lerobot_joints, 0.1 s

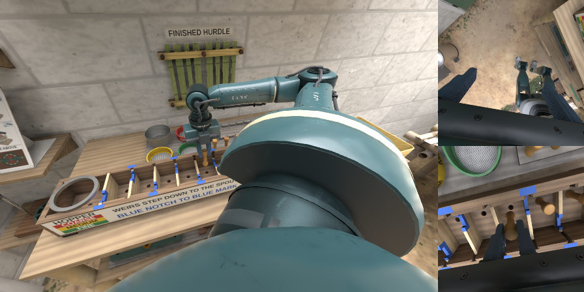R joints 60 90 -66 123 -93 86 76, 326 -393 143, -2 0 -100, -68 -74 2, 20. L joints 154 58 -115 100 -53 114 -138, 347 316 466, 0 0 -100, 0 -100 0, 110. Torso joints 447. Base. Head -59 42. Camera 73 -72 542, 38 -64 -67, -86 -51 0
{"right_j1.pos": 60.1, "right_j2.pos": 90.0, "right_j3.pos": -66.4, "right_j4.pos": 123.1, "right_j5.pos": -92.9, "right_j6.pos": 86.0, "right_j7.pos": 75.7, "right_grip.pos": 18, "left_j1.pos": 153.7, "left_j2.pos": 58.2, "left_j3.pos": -115.3, "left_j4.pos": 99.5, "left_j5.pos": -53.2, "left_j6.pos": 114.4, "left_j7.pos": -137.9, "left_grip.pos": 100, "t1.pos": 447.3, "forward.pos": 0.0, "left.pos": 0.0, "turn_left.pos": 0.0, "pan.pos": -59.1, "tilt.pos": 42.0}

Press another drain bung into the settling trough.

{"right_j1.pos": 60.1, "right_j2.pos": 90.1, "right_j3.pos": -66.3, "right_j4.pos": 123.1, "right_j5.pos": -92.9, "right_j6.pos": 86.1, "right_j7.pos": 75.6, "right_grip.pos": 0, "left_j1.pos": 153.7, "left_j2.pos": 58.2, "left_j3.pos": -115.3, "left_j4.pos": 99.5, "left_j5.pos": -53.2, "left_j6.pos": 114.4, "left_j7.pos": -137.9, "left_grip.pos": 100, "t1.pos": 447.3, "forward.pos": 0.0, "left.pos": 0.0, "turn_left.pos": 0.0, "pan.pos": -59.1, "tilt.pos": 42.0}
